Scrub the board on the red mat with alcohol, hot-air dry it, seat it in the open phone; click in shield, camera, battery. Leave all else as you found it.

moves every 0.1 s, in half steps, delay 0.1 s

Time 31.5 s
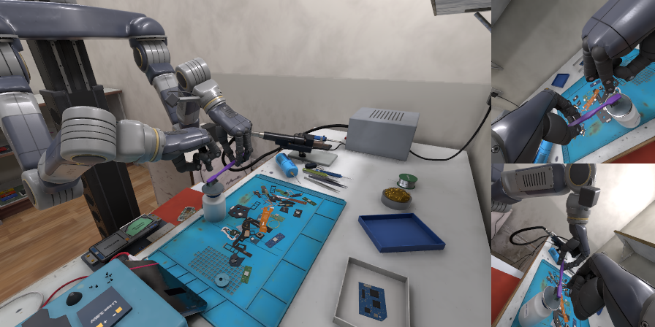C527 R478559366539588527559453566000t521545581i518548625m506544574r490540566l478539560e389566365 L492565387507600501419505558006t515464624i524444626m506443626r490457556l478458551e445568454

R503520508 L498512500498502502500
R503524506 L498514502
R500524502 L498512502
R498522502 L498508502
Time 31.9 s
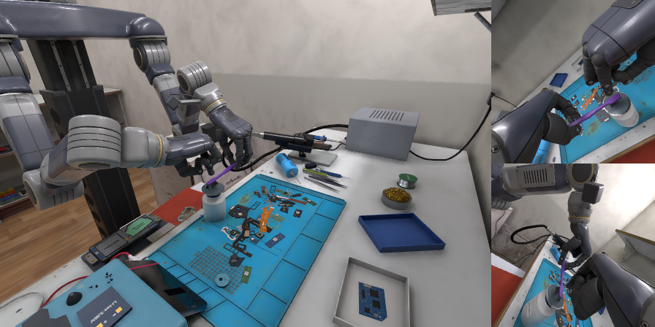C527 R478563367539588527560453566000t521545581i518548625m506544574r490540566l478539560e387567366 L492567387506600500419505559006t515464624i524444626m506443626r490457556l478458551e444570455

R498520502
R498516502
R498512500
R498508500i500499500
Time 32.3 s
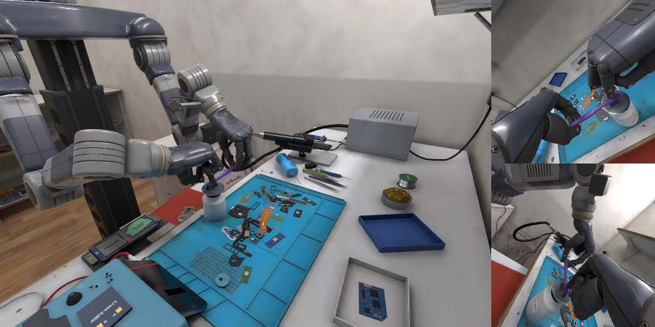C527 R478567366539588527559453566000t521545581i517549625m506544574r490540566l478539560e386568367 L492568387506600500419505559006t515464624i524443626m506443626r490457556l478458551e444570455

hold
hold
L500498500
R500504502
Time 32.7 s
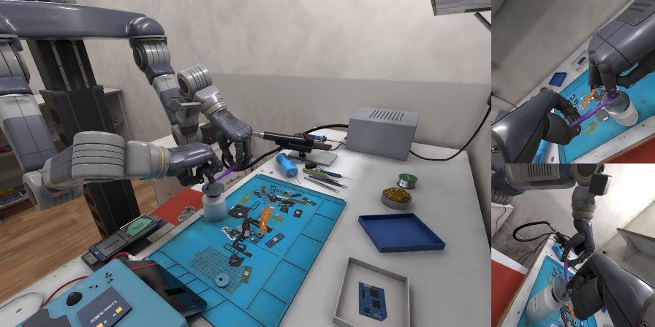C527 R478567366539588527559453565000t521544581i517548625m506544574r490540566l478539560e386568367 L492568387506600500419505559006t515464624i524443626m506443626r490457556l478458551e444570455

R500492502
R498476502e503494488 L498496502
R486456502 L496488504
R470446501 L489482509t503481493
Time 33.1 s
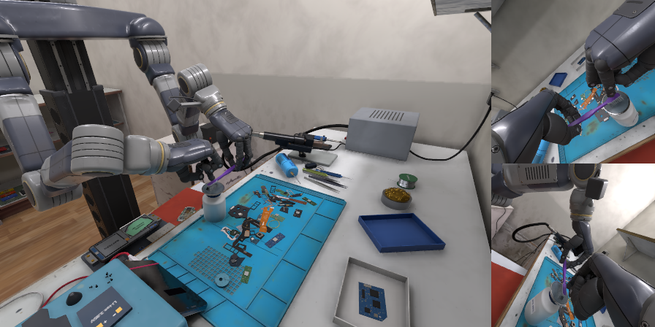C527 R476561366539588527560454566000t521544581i518547624m506544574r490540566l478539560e387567365 L492567387506600500419505559006t515464624i524443626m506443626r490457556l478458551e444570455

R443456510i500501500 L471484525
R417472517 L451490546
R404488527 L436494559
R407500534 L429500566
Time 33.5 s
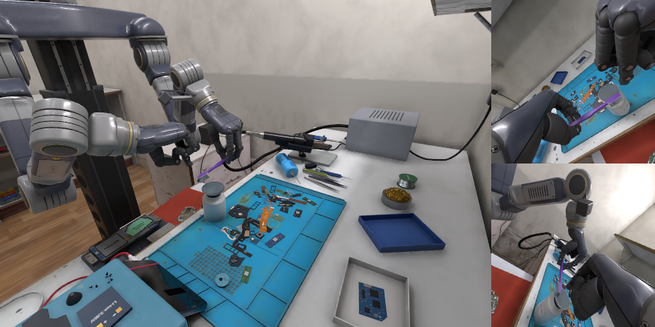C527 R459556371539588527559453565000t521544580i518546624m506544574r490540566l478539560e379571369 L480565397506600500419505559006t515464624i524443626m506443626r490457556l478458551e440573459

R424518538500500500500 L433516566502494502500
R446540538500502500500 L442532563502486502500
R470566535498502498500 L454552559504476504500
R490584533494502497500 L462568556506470503500
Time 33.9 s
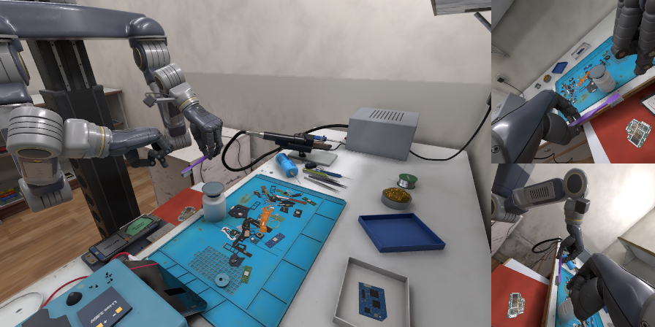C527 R449565377541588525560453565000t521544580i518546624m506544574r490540566l478539560e367578381 L469572409505600502414503550006t515464624i524443626m506443626r490457556l478458551e428579471

R499590532494502497500 L466574554506468503500
R501588530494502497500 L465572552504468504500
R505580524496502498500 L475568545504472502500
R508568517 L483564532502480502500
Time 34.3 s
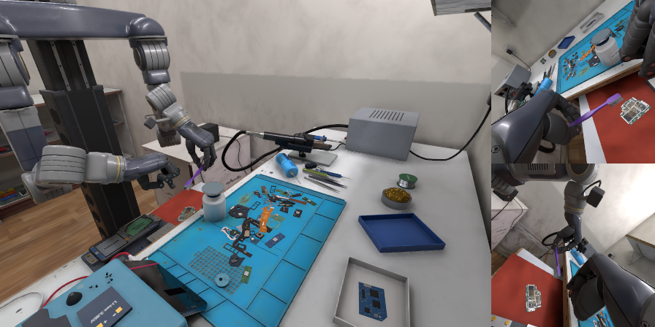C527 R450586384543588521560455566000t521544580i518546624m506544574r490540566l478539560e357580393 L462589421502600506404500527006t515464624i524443626m506443626r490457556l478458551e415580487

R507550511 L492560517
R507536507 L499552508502498500500
R502518504 L500530504
hold
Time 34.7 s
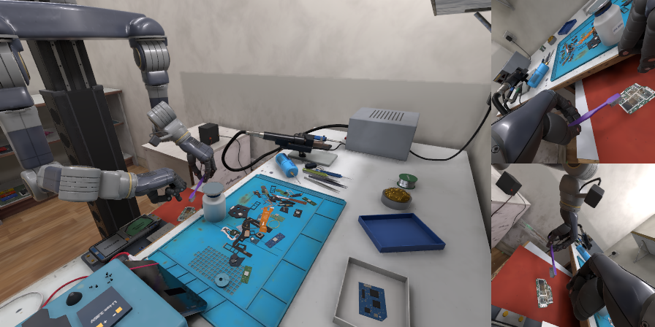C527 R451593385543588521560455566000t521544580i518546624m506544574r490540566l478539560e355580395 L461598423501600507403499525006t515464624i524443626m506443626r490457556l478458551e409579493

R498498500
hold
R500500502 L498502498498500500500t502481493
R503506510 L495514489496500500500
R506514517 L494526479492500501500
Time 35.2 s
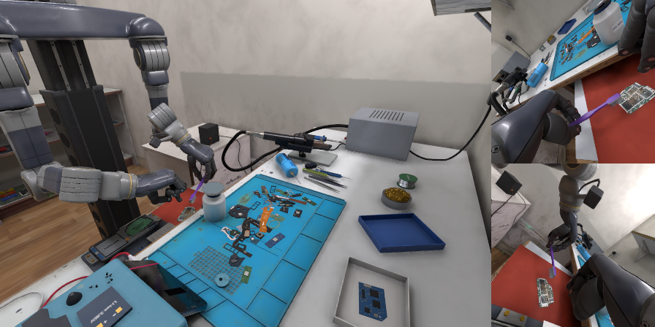C527 R451593386543588521560455566000t521544580i518546624m506544574r490540566l478539560e355580395 L461600422501600506403500525006t515464624i524443626m506443626r490457556l478458551e409579494

R509522527 L494528479490500501500
R510528533 L494526485492498501500
R509530531 L497522492492498501500
R509528525 L498516498492500501500
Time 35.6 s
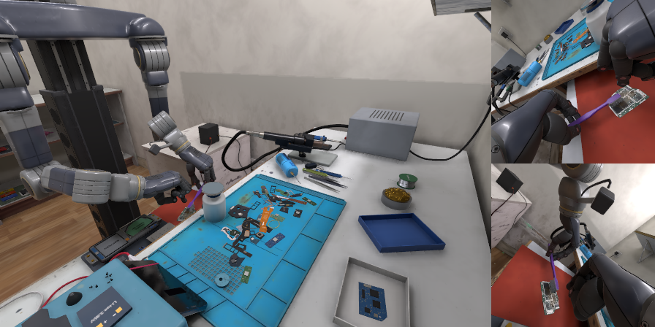C527 R454599392543588521560455566000t521544580i518546624m506544574r490540566l478539560e353580397 L460606418500600500403500524006t515464624i524444626m506443626r490457556l478458551e408578495

R504522514 L498508502
R500518504 L500502502
R500516500
R498516500
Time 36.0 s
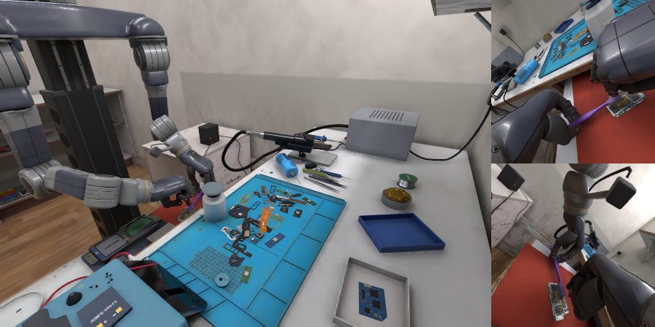C527 R454604394543588521560455566000t521544580i518546624m506544574r490540566l478539560e352580398 L460607418500600498403500524006t515464624i524444626m506443626r490457556l478458551e407578496

hold
R498502502
hold
Ri499502501
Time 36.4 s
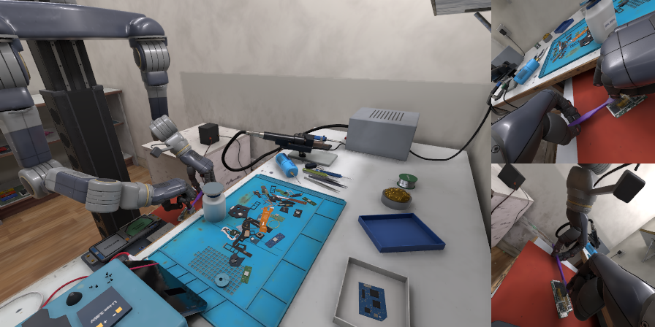C527 R454605394543588521560455566000t521544580i518546624m506544574r490540566l478539560e352580398 L460607418500600498403500524006t515464624i524444626m506443626r490457556l478458551e407578496

hold
Ri499503501
R498502498i499503501 L498500500498500500500
R496502486i499503501 L495500489
R493500477 L493500475
R491500471 L491500469
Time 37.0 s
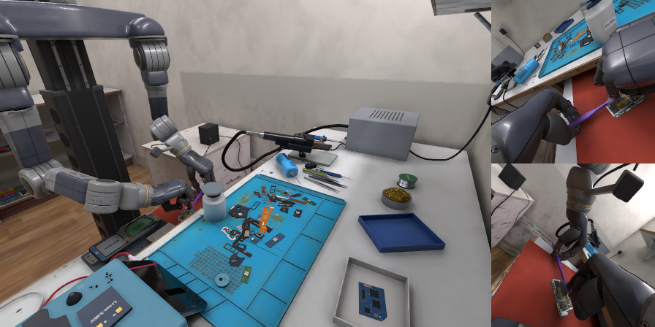C527 R454605391543588521560455566000t521544581i517549625m506544574r490540566l478539560e353580398 L460607415500600497403500524006t515464624i524444626m506443626r490457556l478458551e408578495

R491500471 L491498471
R494500485 L494494481506500497500
L495490492512500497500
R504500514 L501490510510500499500
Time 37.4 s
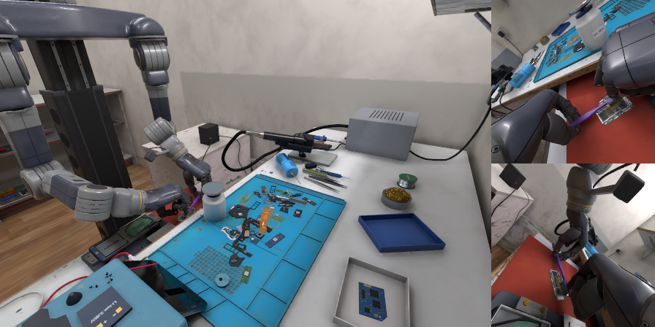C527 R452605387543588521560455566000t521544581i517549625m506544574r490540566l478539560e354580397 L459607411501600502403501524006t515464624i524444626m506443626r490457556l478458551e413580490

R507500527i500499500 L505496526
R508502533 L508498533
R505502532 L505500532498500500500
R500500520 L502506522492502501500
